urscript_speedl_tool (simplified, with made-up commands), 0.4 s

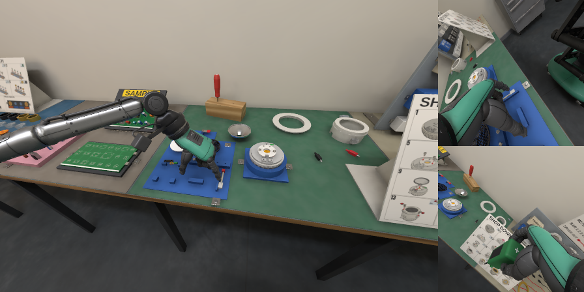R 522 2 115, -2 100 0, 0 0 100, 37, tips 15 18 125, 24 70 125, 6 70 126, -10 43 56, -22 42 51. L -73 355 290, -13 99 2, -98 -13 17, 61, tips 19 2 126, 17 -106 124, 6 -42 72, -10 -38 63, -21 -38 57. Base. Head 11 27. Camera 1197, -3 66 75, 100 5 0

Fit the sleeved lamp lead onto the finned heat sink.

right: speedl(in_tool([0.000, 0.000, 0.000, 0.00, 0.00, 0.00]), a=5)
right: rq_move(195)
right: set_thumb([0.000, 0.000, 0.000])
right: set_index([0.000, 0.000, 0.000])
right: set_middle([0.000, 0.000, 0.000])
right: set_ring([0.000, 0.000, 0.000])
right: set_little([0.000, 0.000, 0.000])
left: speedl(in_tool([0.000, 0.000, 0.000, 0.00, 0.00, 0.00]), a=5)
left: rq_move(64)
left: set_thumb([0.001, 0.003, -0.001])
left: set_index([0.000, 0.000, 0.000])
left: set_middle([0.000, 0.000, 0.000])
left: set_ring([0.000, -0.001, 0.004])
left: set_little([-0.001, -0.001, 0.003])
set_base([0.000, 0.000, 0.000])
set_head([0.00, 0.00])
